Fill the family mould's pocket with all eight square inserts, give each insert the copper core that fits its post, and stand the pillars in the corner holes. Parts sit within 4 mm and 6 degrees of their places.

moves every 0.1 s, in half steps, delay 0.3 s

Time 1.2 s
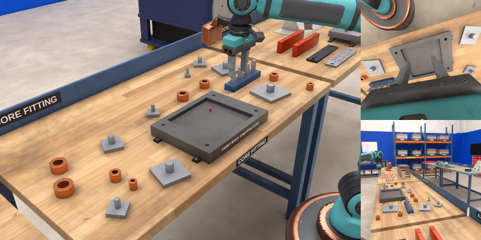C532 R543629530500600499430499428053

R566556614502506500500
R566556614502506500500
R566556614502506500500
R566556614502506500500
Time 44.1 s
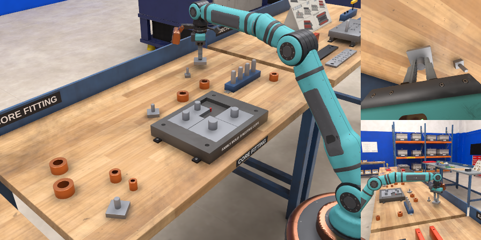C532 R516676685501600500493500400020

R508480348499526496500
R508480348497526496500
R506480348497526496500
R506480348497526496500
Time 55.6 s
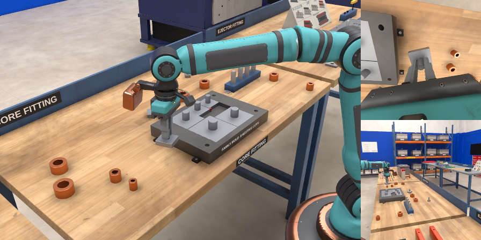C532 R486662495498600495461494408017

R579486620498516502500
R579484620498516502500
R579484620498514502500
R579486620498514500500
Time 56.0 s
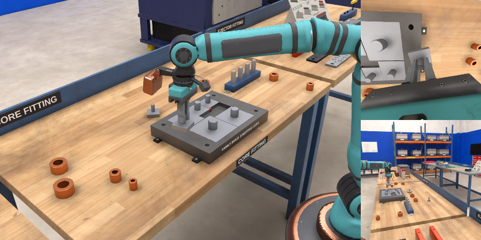C532 R499660515497600493453493412017

R579486620498516500500
R579488620498516500500
R577494621500516502500
R577504621500514502500
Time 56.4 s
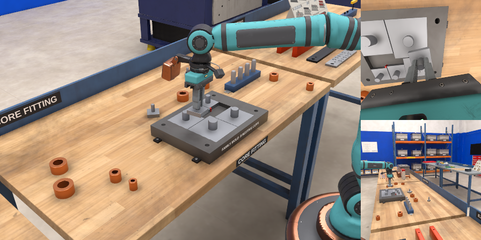C532 R512659534495600492445491417017

R572522611500514502500
R564538598498512502500
R546552572500510500500
R531560548500506500500
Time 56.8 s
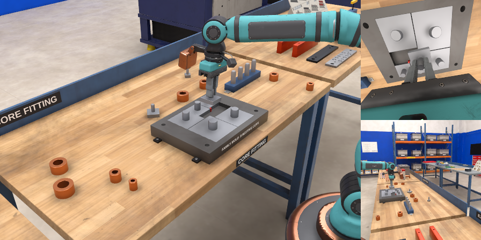C532 R522658551494599492439489421017

R515552524
R508538511
R505520503
hold
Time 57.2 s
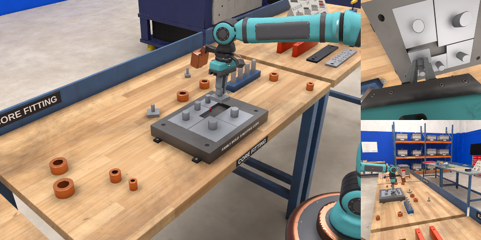C532 R531667565492599491434488426017

hold
hold
R502498498
hold
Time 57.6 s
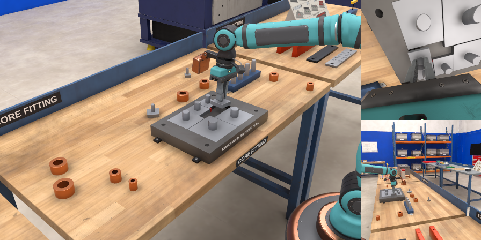C532 R532671566492599491434488426017

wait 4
R502500498
R500504500
R500506500
R502508500
R504508499
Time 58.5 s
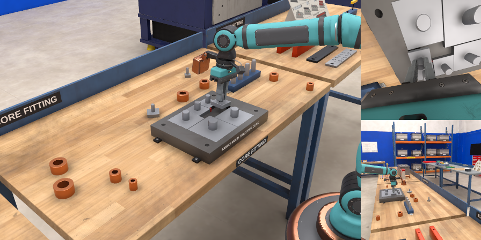C532 R532672566492599491434488426017

R504506501500500502500
R504504501502500500500
R504504499505500495500
R504506497511500492500
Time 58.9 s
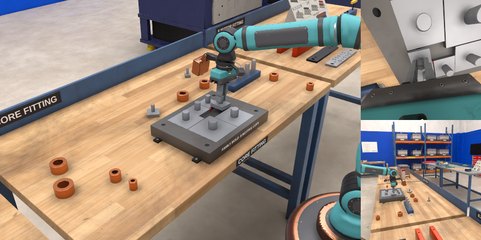C532 R532673566492599491434488426017

R501510496513500490500
R501510496515500488500
R501510496
R502510498
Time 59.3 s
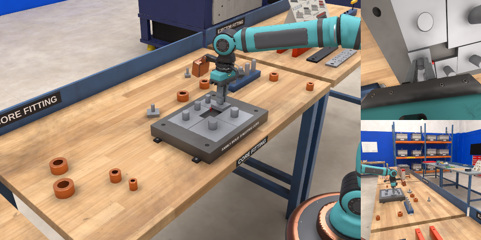C532 R532675566495600496434494425017

R504508497502500498500
R504508499
hold
R504502497
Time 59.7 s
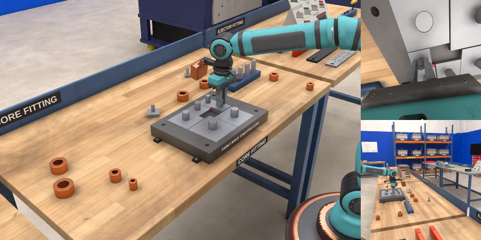C532 R532677566499600500434500425017

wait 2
R504502497500500500511
R502500498
R502492498
R500476500
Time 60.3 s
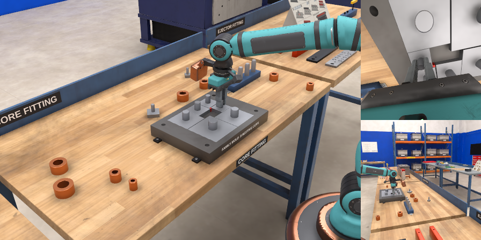C532 R532678566500600500434500425017

R500456500
R494430501500502500500
R476418503500508500507
R436428507500522500500
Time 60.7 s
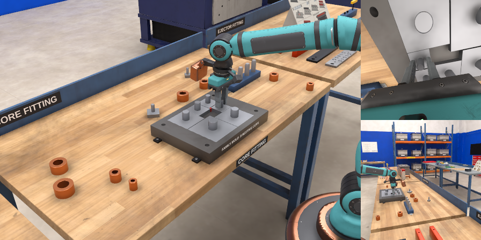C532 R532676565500600500434500425028

R398452510500534500500
R372482511500542500500
R360502511500544500500
R358516511500546500500
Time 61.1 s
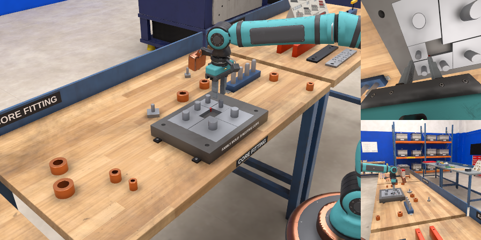C532 R526664566500600501429500430035

R358520511500546500500
R358524511500546500500
R358524511500546502500
R362522513500546502500
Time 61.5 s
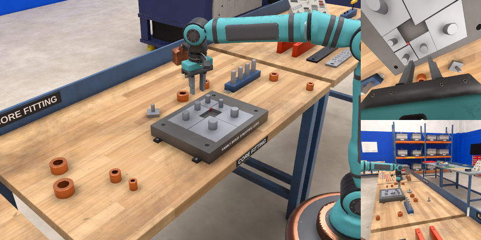C532 R503665568500600501414501450035

R370522512500542502500
R388522509498536502500
R414522508498528502500
R448524505500518500500
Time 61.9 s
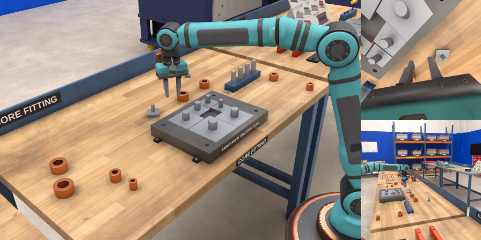C532 R480669570501600501404501474035

R474522503500510500500
hold
R498506500
hold
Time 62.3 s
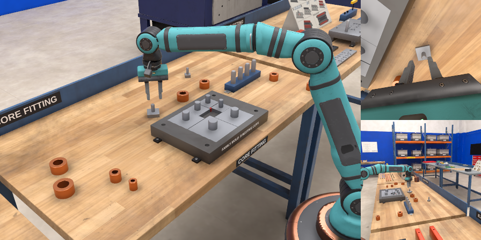C532 R466673572500600500401501489035

hold
hold
R504502501
R505516503
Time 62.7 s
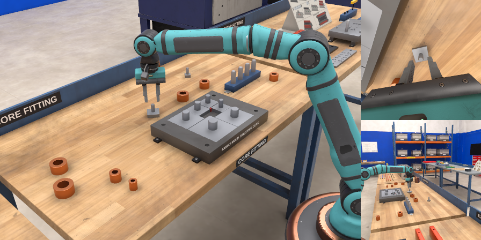C532 R465675572500600500401500490035

R505532503
R502546502
R502548502
R502538500
R504524499500500502465
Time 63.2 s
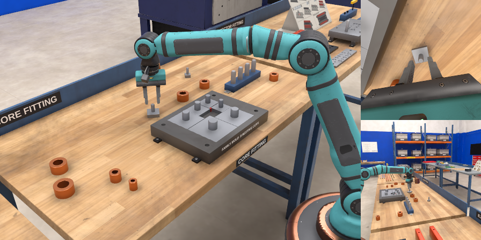C532 R465679572500600500401500490035

R504512499
hold
R502500502500500500500
hold
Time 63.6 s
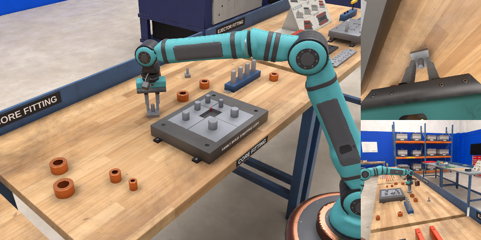C532 R466685572500600500401500490014

hold
R504486499
R506470499500498500500
R514442496500496502500
R525420495502492502500
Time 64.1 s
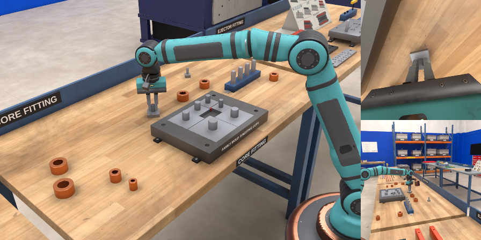C532 R466685572500600500401500490014

R549406487503484504500
R572404482503474506500
R594412475503466508500
R609426471505462507500
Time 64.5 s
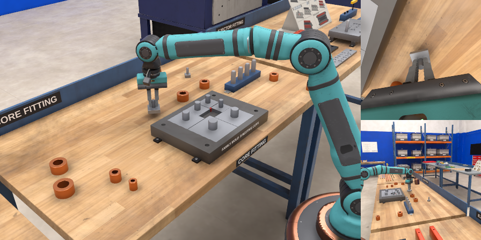C532 R468676571499600501401500487014

R617442468505460507500
R623454467505458509500
R627464467503456510500
R629472466503454510500
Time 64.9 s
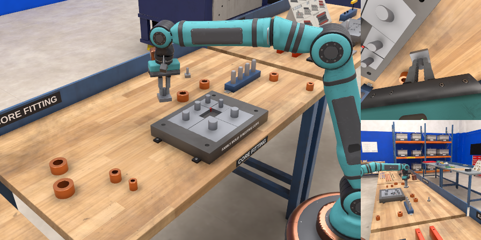C532 R482663567495600502405496469014

R628484464501454510500
R628496462501454510500
R618518466501458510500
R603540470501464508500
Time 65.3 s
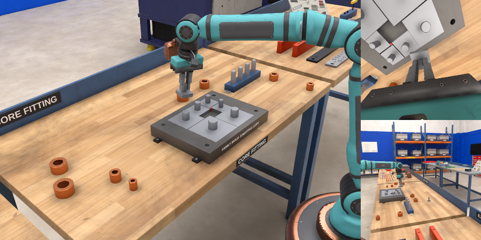C532 R502658562489599503416492446014

R572556480499474506500
R545560488
R524550495500492502500
R512536496
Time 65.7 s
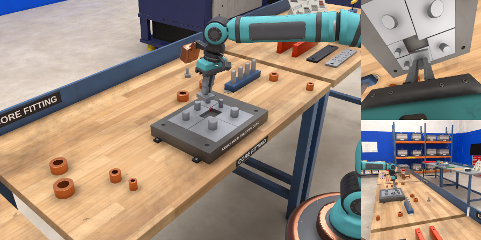C532 R520661556484599500431489428014

R504520497
R502508500500500500500
hold
hold
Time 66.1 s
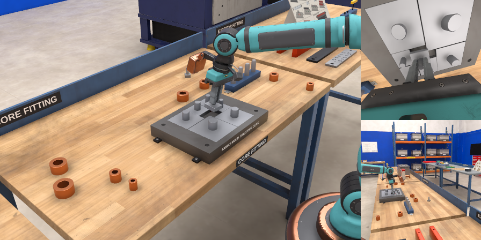C532 R524670555483598499435488425014

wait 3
R502498500
R502502500
R502506500500502500500
R502508500
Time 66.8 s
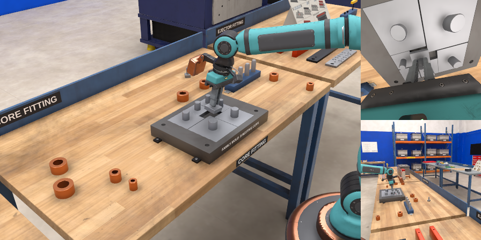C532 R524671555483598499435488425014

R504508499
R506506499
R508504499500500498500
R504506499501500492500
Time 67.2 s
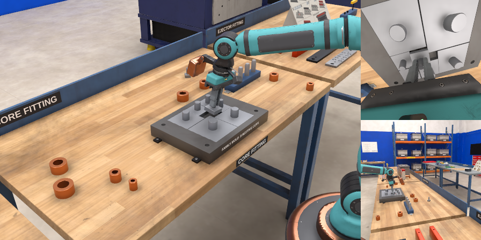C532 R524672555483598500435488425014

R502508500500500486500
R500510498502500482500
R500510498501500480500
R500508498501500480500
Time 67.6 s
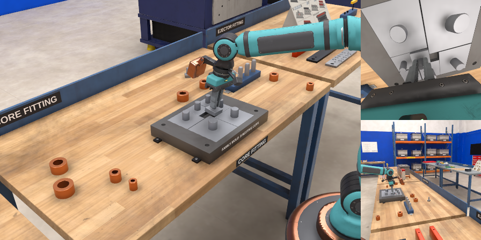C532 R525674555486599500434490425014

R500510498502500482500
R500510500
R502510500501500494500
R502508500
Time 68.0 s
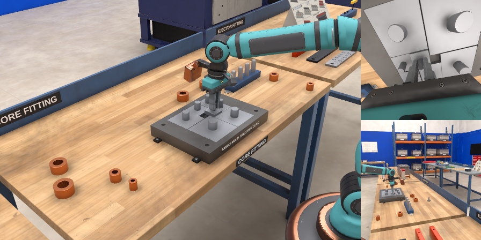C532 R524676555497600500433498425014

R502508500
hold
hold
R504502499500500500511
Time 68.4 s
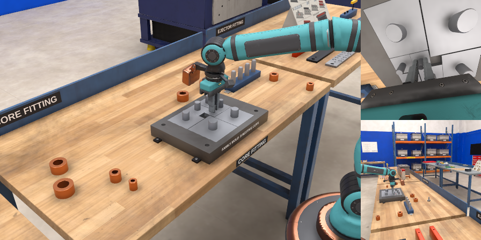C532 R524678555500600501433501425014

R502500500
R502498498
R502484498
R502470500
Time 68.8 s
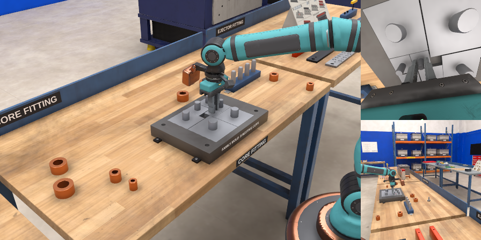C532 R524678555500600501433500425025

R502446502
R501424508
R495420535500502500500
R486430573500508500507
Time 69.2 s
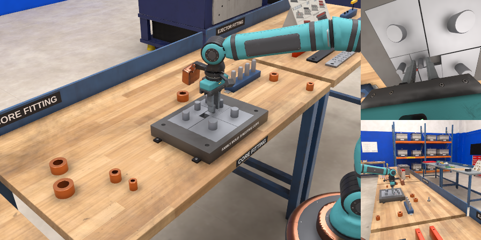C532 R524674555500600501433501425025

R476454606500512500500
R473476625500514500500
R474494633500514500500
R474506635500514500500
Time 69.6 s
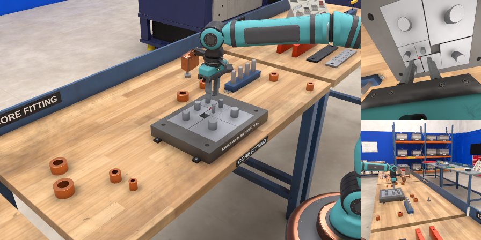C532 R522663564500600501431500428032

R472510635500514500500
R472512635500514500500
R472512635500514500500
R472514637502514500500
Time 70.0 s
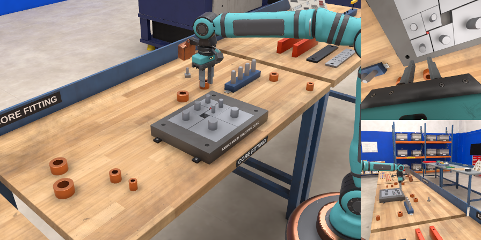C532 R517663586500600500425500433032

R472514637502514500500
R472514637502514500500
R472512635500514502500
R472512635500514502500
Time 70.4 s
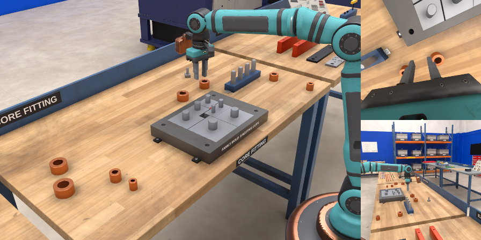C532 R512665608500600500420500440032

R472512635500514500500
R472514635502514500500
R472514633502514500500
R471512629502514500500
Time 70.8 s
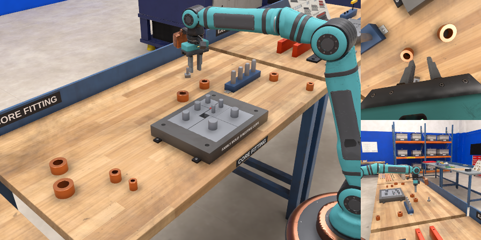C532 R507668630500600499416500446032

R475512614500512500500
R479514598500512500500
R485518571
R493522541
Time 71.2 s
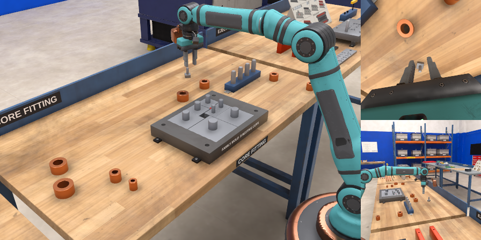C532 R502670652500600500412500453032

R496518517
R501510504
hold
hold
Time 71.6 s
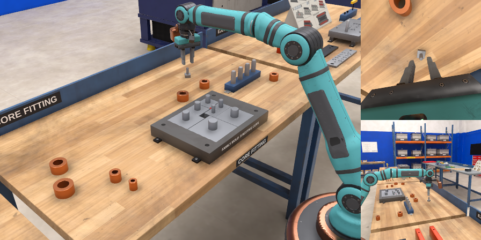C532 R500674661500600499410500456032

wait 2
R500502498
R500516498
R498532498
R500546498
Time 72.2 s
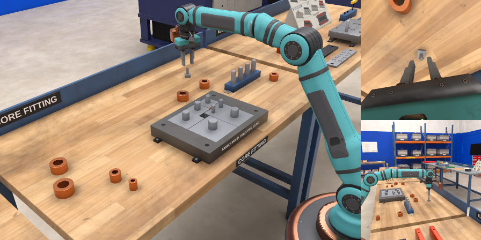C532 R501675661500600500410500456032

R500548498
R502540498
R502528498500500502468
hold
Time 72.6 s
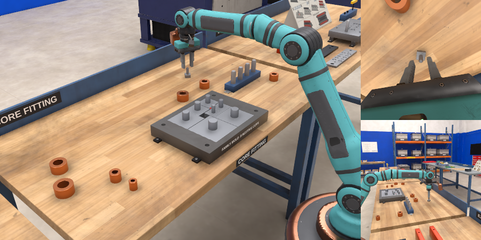C532 R500680661500600500410500456032

hold
hold
hold
hold
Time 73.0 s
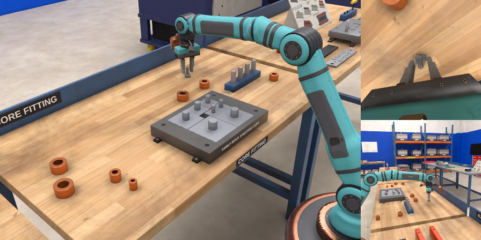C532 R500685661500600500410499456032

hold
hold
hold
hold
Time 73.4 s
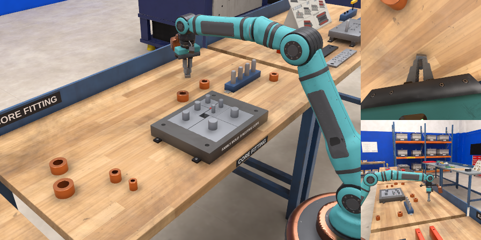C532 R500685661499600500410499456011

R502482498
R503466492
R506448469502494500500
R508436442502490500500
R514436409500482500500
R516442383500478500500
R520452368500474500500
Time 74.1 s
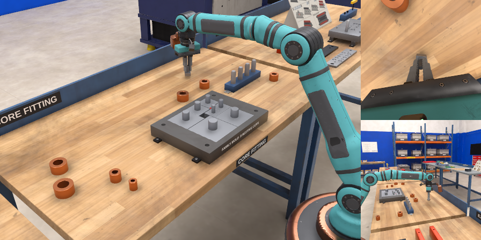C532 R501680659500600500411500455011

R521462358500474500500
R523466356498474500500
R523470356498472500500
R523470356498472500500
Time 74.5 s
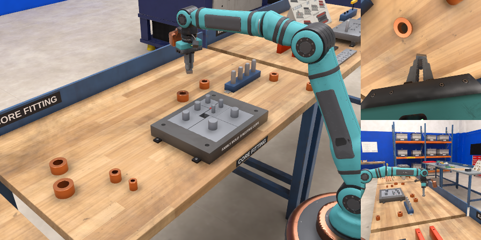C532 R503671640500600501417500444010

R523470356498472500500
R523470354498472500500
R523470356500472500500
R523470356500472500500
